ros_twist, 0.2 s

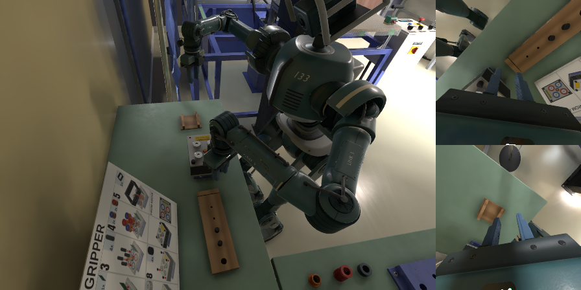R 317 -370 182, -1 1 -100, -85 -52 0, 34. L 414 133 139, -1 -1 -100, 92 39 -1, 30. Base. Camera 620 505 728, -31 -61 -73, -91 41 4

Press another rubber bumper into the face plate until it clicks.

right_twist: {linear: {x: 0.000, y: 0.000, z: 0.000}, angular: {x: 0.00, y: 0.00, z: 0.00}}
right_gripper: {position: 0.034}
left_twist: {linear: {x: 0.111, y: 0.212, z: -0.039}, angular: {x: 0.00, y: 0.00, z: 0.00}}
left_gripper: {position: 0.030}
cmd_vel: {linear: {x: 0.000, y: 0.000}, angular: {z: 0.00}}
